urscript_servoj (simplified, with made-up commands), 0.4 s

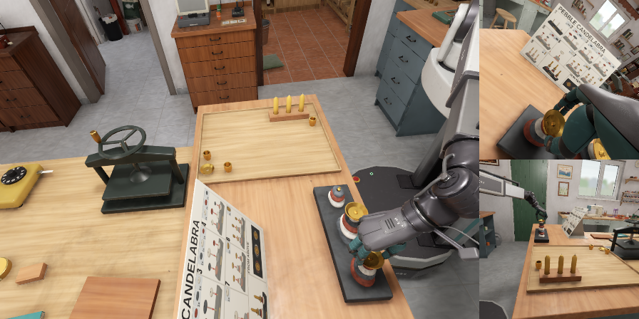R joints -66 84 160 -33 -64 64, 412 622 930, 0 1 -100, 98 20 0, 45, tips 14 14 122, 24 74 123, 6 74 123, -8 29 64, -17 31 57. Torso joints 697. Base. Camera 612 905 1532, 17 -67 -72, -98 -15 -9
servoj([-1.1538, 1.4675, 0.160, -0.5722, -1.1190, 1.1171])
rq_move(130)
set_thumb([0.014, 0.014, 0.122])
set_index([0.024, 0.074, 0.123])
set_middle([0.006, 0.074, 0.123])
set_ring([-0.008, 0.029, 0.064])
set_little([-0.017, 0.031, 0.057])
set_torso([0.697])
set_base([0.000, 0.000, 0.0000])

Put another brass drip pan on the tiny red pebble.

servoj([-1.1548, 1.4599, 0.160, -0.5746, -1.1129, 1.1229])
rq_move(171)
set_thumb([0.015, 0.032, 0.118])
set_index([0.023, 0.064, 0.121])
set_middle([0.006, 0.061, 0.120])
set_ring([-0.008, 0.029, 0.063])
set_little([-0.016, 0.031, 0.057])
set_base([0.000, 0.000, -0.0001])
